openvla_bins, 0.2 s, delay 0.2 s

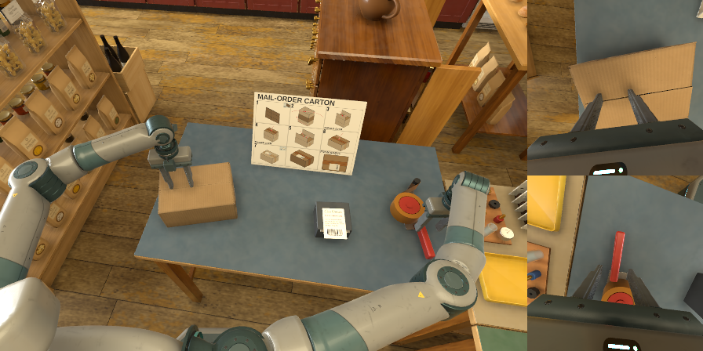R 561 176 1023, 2 56 83, -100 1 1, 60. L -296 30 1078, 3 63 78, 99 -9 4, 60. Base. Camera 1029, -2 -57 -82

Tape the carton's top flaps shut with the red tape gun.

129 133 138 128 128 128 120 128 128 128 128 128 128 120 128 128 128
